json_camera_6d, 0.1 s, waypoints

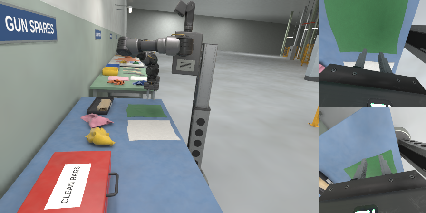R -64 -153 1767, -8 94 32, 100 9 -2, 35. L -69 -63 1500, -7 95 32, 100 8 -2, 34. Base. Camera 1351, 7 -95 -32
{"right": {"position": [-0.064, -0.153, 1.767], "rotation": [0.050, -0.317, 0.947, 0.996, 0.088, -0.024], "gripper": 0.035}, "left": {"position": [-0.069, -0.063, 1.500], "rotation": [0.048, -0.315, 0.948, 0.996, 0.083, -0.023], "gripper": 0.034}, "base": [0.000, 0.000, 0.000]}

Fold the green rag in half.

{"right": {"position": [-0.064, -0.153, 1.768], "rotation": [0.043, -0.316, 0.948, 0.996, 0.085, -0.017], "gripper": 0.035}, "left": {"position": [-0.069, -0.064, 1.501], "rotation": [0.044, -0.314, 0.949, 0.996, 0.082, -0.019], "gripper": 0.034}, "base": [-0.045, -0.002, 0.110]}
